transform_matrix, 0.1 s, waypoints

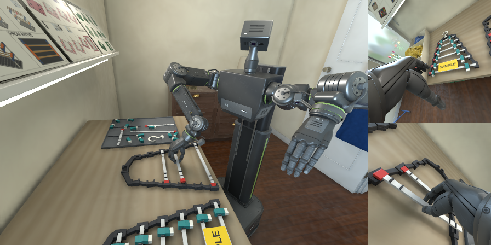R 500 -9 38, -1 1 -100, 88 -48 -1, 9, tips 13 27 105, 20 48 106, 5 49 105, -8 34 53, -18 33 48. L 437 401 270, 0 0 -100, -100 0 0, 81, tips 13 10 103, 18 -89 104, 3 -90 105, -11 -90 102, -24 -88 86. Base. Camera 874 490 523, -57 -70 -42, -78 62 4
right matrix: 0.478 0.878 -0.012 0.500 0.878 -0.478 0.006 -0.009 0.000 -0.013 -1.000 0.038; gripper: 0.009; thumb: 0.013 0.027 0.105; index: 0.020 0.048 0.106; middle: 0.005 0.049 0.105; ring: -0.008 0.034 0.053; little: -0.018 0.033 0.048
left matrix: 0.000 -1.000 -0.002 0.437 -1.000 0.000 -0.002 0.401 0.002 0.002 -1.000 0.270; gripper: 0.081; thumb: 0.013 0.010 0.103; index: 0.018 -0.089 0.104; middle: 0.003 -0.090 0.105; ring: -0.011 -0.090 0.102; little: -0.024 -0.088 0.086
base: 0.000 0.000 0.000

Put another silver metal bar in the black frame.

right matrix: 0.484 0.875 -0.014 0.499 0.875 -0.484 0.000 -0.009 -0.007 -0.012 -1.000 0.037; gripper: 0.000; thumb: 0.013 0.031 0.104; index: 0.019 0.045 0.105; middle: 0.005 0.048 0.105; ring: -0.008 0.034 0.054; little: -0.018 0.033 0.049
left matrix: 0.000 -1.000 -0.001 0.437 -1.000 0.000 -0.001 0.401 0.001 0.001 -1.000 0.269
